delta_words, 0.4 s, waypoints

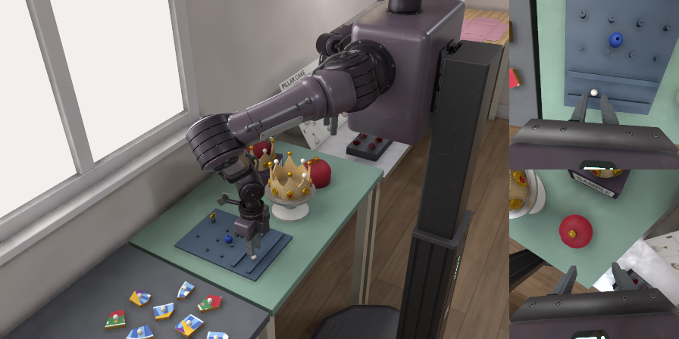R 218 784 1480, 0 100 0, -19 0 98, 66. L -49 913 1025, 0 100 0, 51 0 86, 24. Base. Camera 966, -3 54 84, 100 5 0

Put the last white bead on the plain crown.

R right 0 tipaway 0 L left 1 down 32 away 1 tipaway 0 B500500500
